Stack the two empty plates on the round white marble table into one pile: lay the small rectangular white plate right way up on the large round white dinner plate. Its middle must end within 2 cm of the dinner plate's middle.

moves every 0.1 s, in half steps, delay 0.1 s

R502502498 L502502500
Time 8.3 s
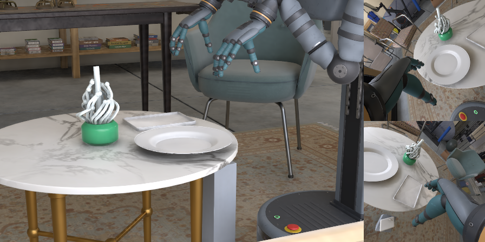C515 R504569728500600500407500464096t515488623i521606624m504606625r487607622l472604602e582531772 L532570645500600500593500536096t515512623i521394624m504394625r487393622l472396602e599569633

Rt507504501i500503499m500501500
Rt537527501i501509496m500509499r500504499
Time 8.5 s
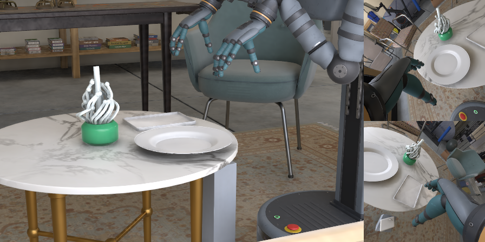C515 R504569727500600500407500464096t517489623i521606624m504606625r487607622l472604602e582531772 L532570645500600500593500536096t515512623i521394624m504394625r487393622l472396602e599569633

Rt557557487i503525486m500522495r499513495l497504497
R502500500t549581466i505530479m500538483r497528485l494509493
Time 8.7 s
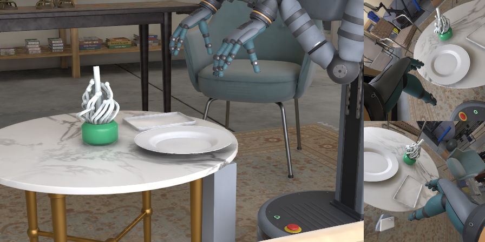C515 R504569727500600500407500464094t541503625i522611622m504613625r487609621l472605602e582531772 L532570645500600500593500536096t515512623i521394624m504394625r487393622l472396602e599569633

Rt509585453i504527478m500534480r496530480l490516486
Rt485559465i503515485m501521484l491516485
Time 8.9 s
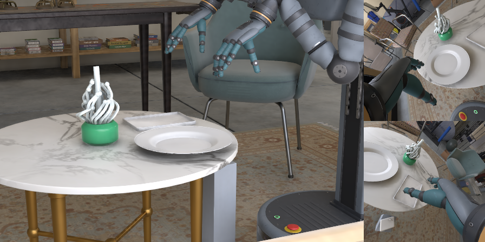C515 R504568728500600500407500464053t579572594i525635606m504645611r485634608l466612597e582531772 L532570645500600500593500536096t515512623i521394624m504394625r487393622l472396602e599569633

Rt480530482m501509491r498510491l494510489
Rt490511492r499505495
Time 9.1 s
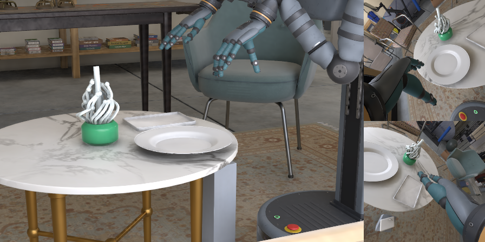C515 R504568728500600500407500464032t563599577i526640602m505652603r483642600l461620589e582531772 L532570645500600500593500536096t515512623i521394624m504394625r487393622l472396602e599569633

Rt492505498l499503496
Rl499503497 L502502498t507496501i500497499m500499500
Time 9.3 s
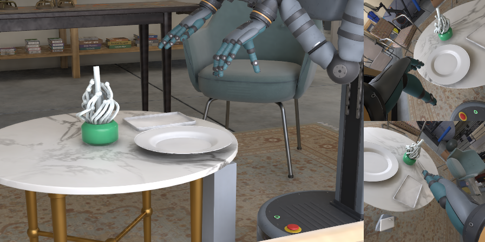C515 R504569728500600500407500464029t559603574i526640601m505653602r483645598l461620589e582531772 L532570645500600500593500536096t515512623i521394624m504394625r487393622l472396602e599569633

Lt537473501i501491496m500491499r500496499
Rt501499500l499502497 Lt557443487i503475486m500478495r499487495l497496497
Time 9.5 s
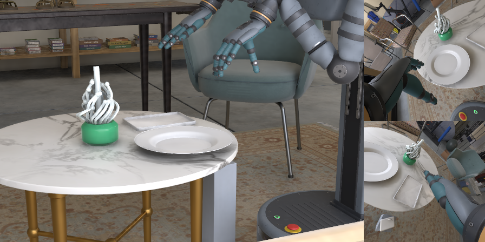C515 R504569728500600500407500464028t556604574i526640601m505653602r483645597l460622587e582531772 L532570645500600500593500536096t520509624i521393624m504393625r487393622l472396602e599569633

Rt501500500l500502497 Lt549419466i505470479m500462483r497472485l494491493
Rt500500499l500500499 Lt509414453i504473478m500465480r496470480l490484486
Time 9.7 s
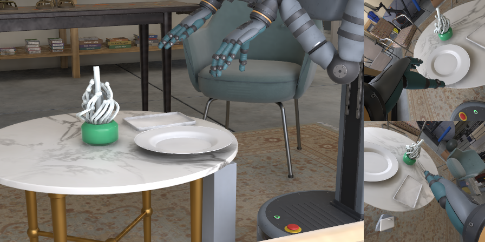C515 R504569728500600500407500464028t556603574i527640601m505653602r483645597l460623585e582531772 L532570645500600500593500536072t575458611i524372612m504369619r486378615l469393601e599569633

Rt499501500 Lt485441465i503485485m500479484l491484485
Lt479471484m500492492r498490491l494490489
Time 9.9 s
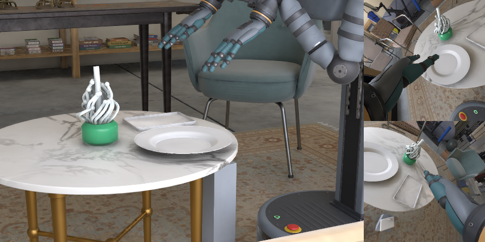C515 R504569728500600500407500464028t556604574i527640601m505653602r483645597l460623585e582531772 L532570645500600500593500536043t576414583i526363604m504351607r484362604l464385594e599569633

Lt487491497m501497497r499495495
Lt492495498l499497496
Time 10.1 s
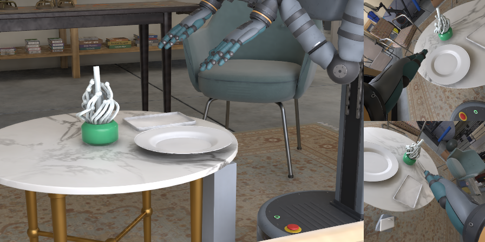C515 R504569728500600500407500464028t556604574i527640601m505653602r483645597l460622585e582531772 L532570645500600500593500536030t562400576i526360602m504349606r483356599l461380589e599569633

R500506498i500503496 L502506500m500498497l499497497
R500516498e498514500 L502516500m500499498e494512502
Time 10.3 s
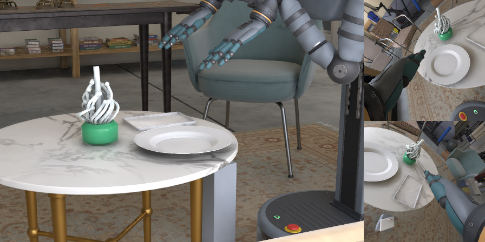C515 R504569728500600500407500464028t555604574i526640601m505653602r483645597l460622585e582532772 L532570645500600500593500536028t557396575i526360601m505346602r483355597l461379588e599569633

R502528500e498528502 L502530498t501500500m500501500l499498497e492528504
R502540500e500538502 L502542498l500498497e494538502
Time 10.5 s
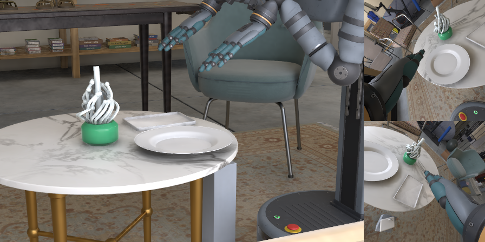C515 R504572728500600500407500464028t555604574i526640601m505653602r483645597l460622585e582535772 L532574645500600500593500536028t556396574i526360601m504346601r483355597l460378586e599572633

R502550498e500540500 L502550500l500500499e500540500
R502548498e500540500 L502548500m500499500e498540502
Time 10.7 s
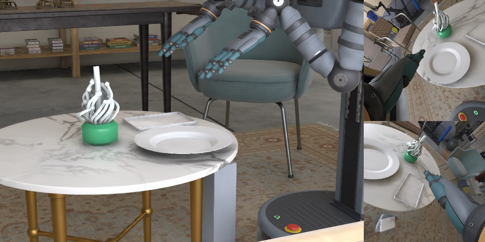C515 R504578727500600500407500464028t555604574i526640601m505653602r483645597l460622585e583539771 L532579645500600500593500536028t557397574i526360601m504347602r483355597l460377584e600576633

R502544500e498540500 L502544498t498499500e494540502
R502542500e498540500 L500542498e492540502
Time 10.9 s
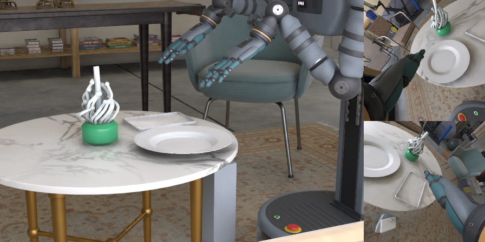C515 R504583728500600500407500464028t555604574i526640601m505653602r483645597l460622585e583544771 L532584645500600500593500536028t557397574i526360601m504346602r483355597l460378585e600581633

R502540500e498538502 L500540500e492538504
R502538498e498536502 L502540500t501500500i500497496m500500499e492538504
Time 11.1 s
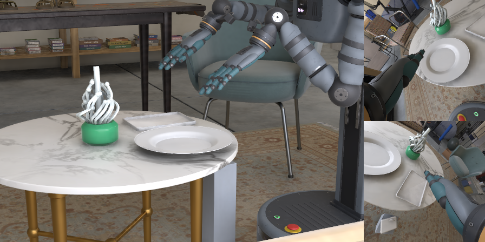C515 R504587728500600500407500464028t555604574i526640601m505653602r483645597l460622585e583549771 L532589645500600500593500536028t556396574i526360601m504346602r483355597l460378585e600586633

R500540498e496538502 L502542500e494538502
R500540500e498538500 L502542498t499500500m500501500e494538502
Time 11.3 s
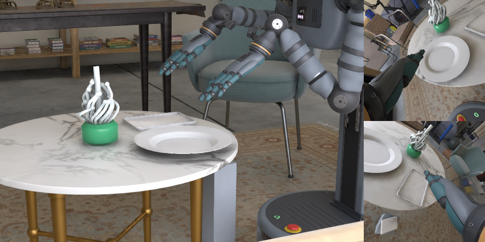C515 R504591727500600500407500464028t555604574i526640601m505653602r483645597l460622585e583553772 L532593645500600500593500536028t557397574i526360601m504346602r483355597l460378585e600590633

R502540500e498538500 L502540498t497499500m500500501e494538502
R502540498e498538502 L502538500t496499500e492538504
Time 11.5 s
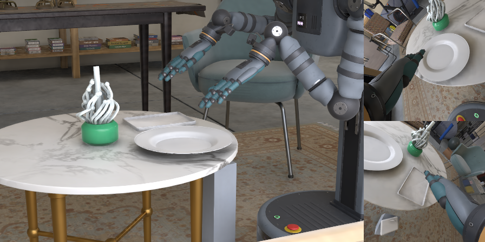C515 R504596728500600500407500464028t555604574i526640601m505653602r483645597l460622585e583558771 L532598645500600500593500536028t556396574i526360601m504346602r483355597l460378585e600594632

R502534498e496536502 L502534500t499500500e488538504
R502524500e496532502 L500524500m500501500e482532506
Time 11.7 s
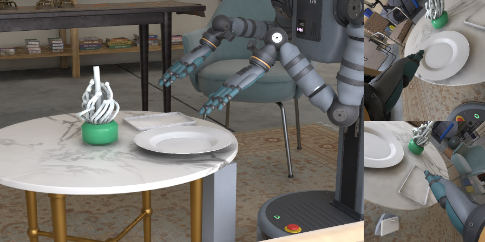C515 R504600727500600500407500464028t555604574i526640601m505653602r483645597l460622585e582562772 L532601645500600500593500536027t554396574i526360601m504346602r483355597l460378585e600599633

L500512500e486516506
R500502498 Lt501500500
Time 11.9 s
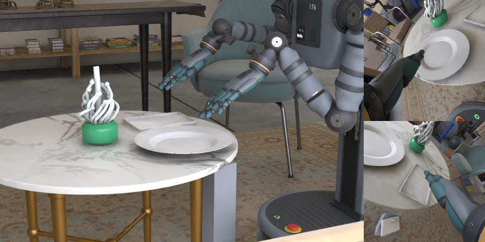C515 R504601728500600500407500464028t555604574i526640601m505653602r483645597l460622585e582564772 L532603645500600500593500536027t555396574i526360601m504349605r483355597l460378585e598601633

Lm500501500
L502504498m500501500
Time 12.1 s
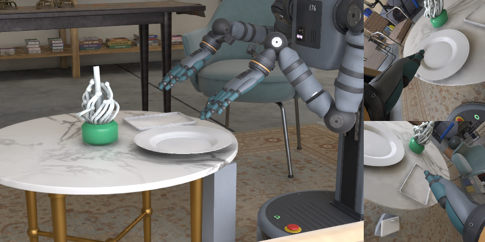C515 R504601727500600500407500464028t555604574i526640601m505653602r483645597l460622585e582564772 L532602645500600500593500536026t556396574i526360601m504350607r483355597l460378585e599601633

Lm500496495
L502504500
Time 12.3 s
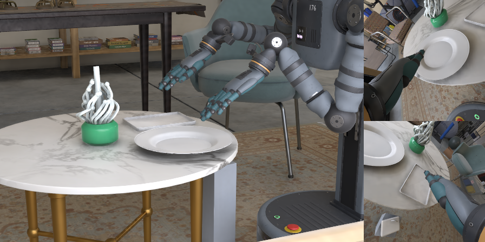C515 R504601727500600500407500464028t555604574i526640601m505653602r483645597l460622585e582564772 L532603645500600500593500536025t556396574i526360601m504353609r483355597l460378585e599601633

R500500498496506494500 L500504506498506500500
R498498494490512488500 L496506512496514498500e482498486
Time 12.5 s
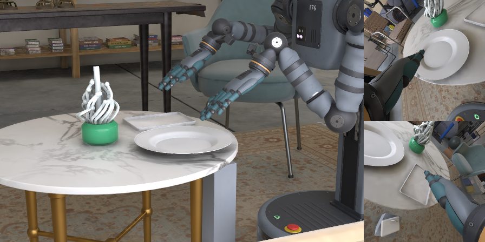C515 R504601727502600499406502466028t555604574i526640601m505653602r483645597l460622585e581564772 L532603646500600499594500534026t555396574i526360601m504350606r483355597l460378585e599601633

R496496492488516484500 L494508516496518498500e472498474
R496496490486520482500 L492508520494520498500m500501500e468496471
